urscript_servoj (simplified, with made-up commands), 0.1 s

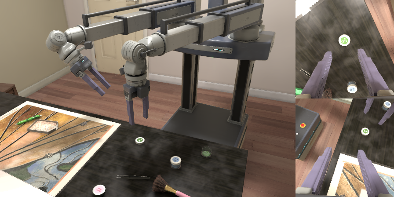R joints 15 140 171 36 -111 64, 690 -203 810, -20 63 -75, 95 31 0, 50. L joints -17 141 164 0 -90 86, 726 -31 751, 0 0 -100, -93 36 0, 50. Torso joints 501. Camera 1317 359 1227, -75 -44 -49, -49 87 -4
right: servoj([0.2586, 0.140, 0.171, 0.6370, -1.9348, 1.1208])
right: rq_move(96)
left: servoj([-0.2906, 0.141, 0.164, -0.0044, -1.5709, 1.4951])
left: rq_move(96)
set_torso([0.501])

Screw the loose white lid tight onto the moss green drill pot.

set_torso([0.472])
